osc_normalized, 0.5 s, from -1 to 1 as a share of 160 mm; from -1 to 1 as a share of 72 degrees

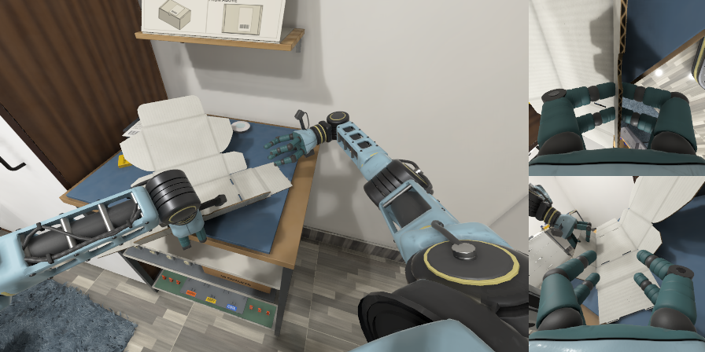R 554 -357 96, 21 95 -23, 88 -29 -37, 52, tips 18 -34 131, 19 34 131, -19 33 131, -19 -34 131. L 494 -66 34, 41 -5 -91, -90 11 -41, 0, tips 19 6 107, 19 -6 107, -19 -7 107, -19 6 107. Base. Head -33 43. Camera 123 -47 505, 61 -40 -69, -54 -84 0

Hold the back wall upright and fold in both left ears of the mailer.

[0.000, 0.000, 0.000, 0.000, 0.000, 0.000, 0.06, 0.000, 0.000, 0.000, 0.000, 0.000, 0.000, 0.000, 0.000, 0.000, 0.000, 0.000, 0.000, -0.234, 0.105, -0.006, 0.000, -0.002, -0.064, 1.00, 0.000, 0.000, 0.000, 0.000, 0.000, 0.000, 0.000, 0.000, 0.000, 0.000, 0.000, 0.000, 0.000, 0.000, 0.000, 0.000, 0.000]
